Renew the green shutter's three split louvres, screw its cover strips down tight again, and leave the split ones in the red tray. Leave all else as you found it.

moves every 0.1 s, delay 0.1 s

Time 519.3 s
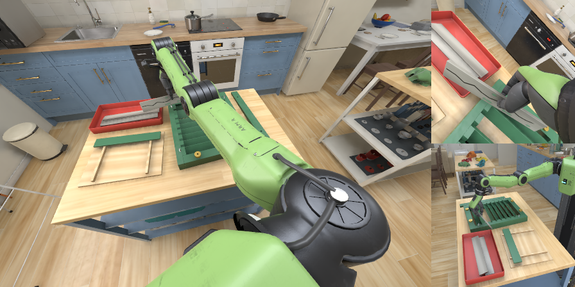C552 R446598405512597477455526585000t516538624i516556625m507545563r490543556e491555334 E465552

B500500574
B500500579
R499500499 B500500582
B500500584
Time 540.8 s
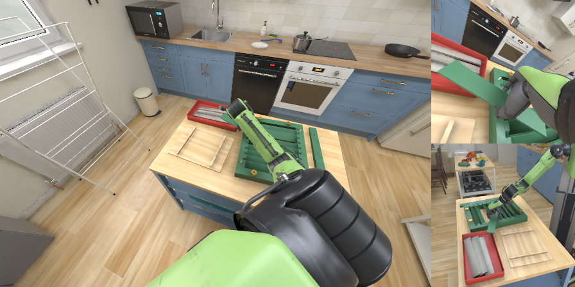C552 R538636393504600503565495576026t515519624i515575625m506545563r490542556e564609311 E465552

R500500499 B500500416
B500500415
B500500415
B500500417
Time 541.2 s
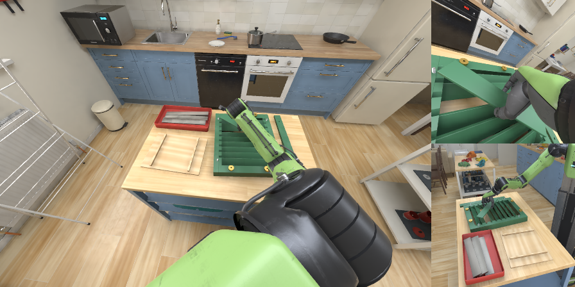C552 R538636393504600503565495576026t515519624i515575625m506545563r490542556e564609311 E465552

B500500419
B500500423
B500500429
B500500434
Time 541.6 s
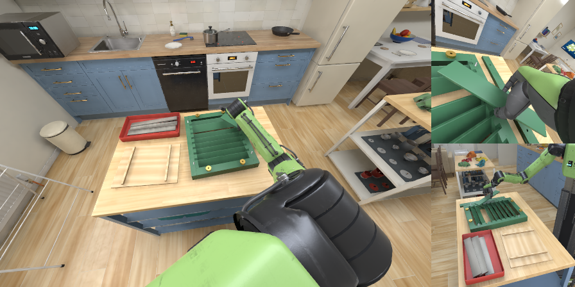C552 R538636393504600503565495576026t515519624i515575625m506545563r490542556e564609311 E465552

B500500441
B500500449
R499499500 B500500458
B500500467
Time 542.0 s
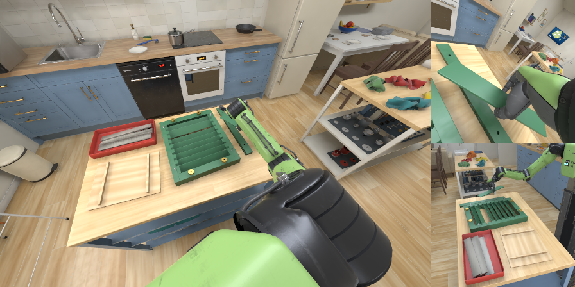C552 R538636393504600503565495576026t515519624i515575625m506545563r490542556e563609312 E465552

B500500476
B500500486
R499499500
hold
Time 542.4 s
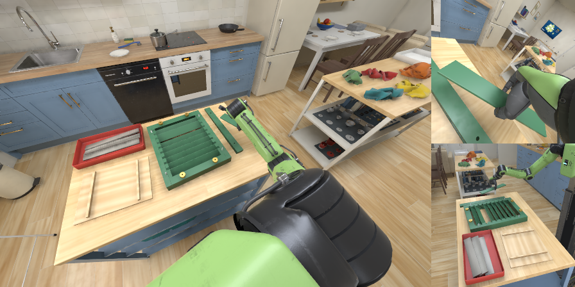C552 R538636393503600503565495576026t515519624i515575625m506545563r490542556e561609313 E465552

Rt500512498i502488498r500501499
hold
hold
R491500501500496501500
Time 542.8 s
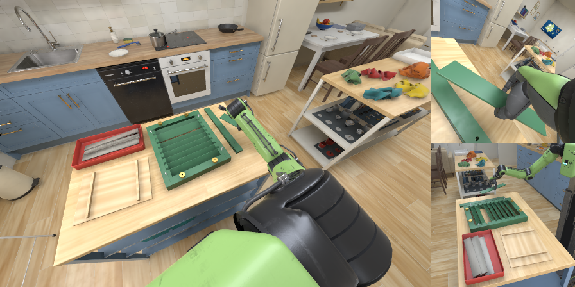C552 R538636393503600503565495576026t514519624i516575625m506545563r490543556e561609313 E465552

R479500503499491501500
R468500504498487502500
R461500505498484502500
R457501505499483503500
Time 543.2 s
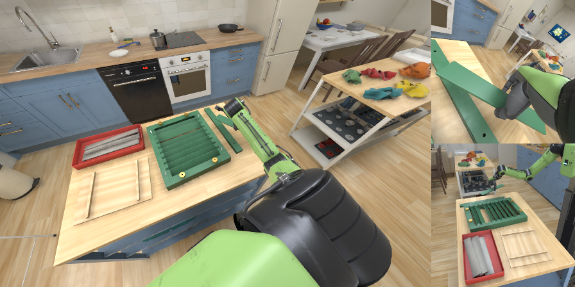C552 R529636394501600502554498584026t514519624i516575625m506545563r490543556e554611313 E465552

R456500505499482503500
R455500505499482502500
R454500505499482502500
R453501506500482502500
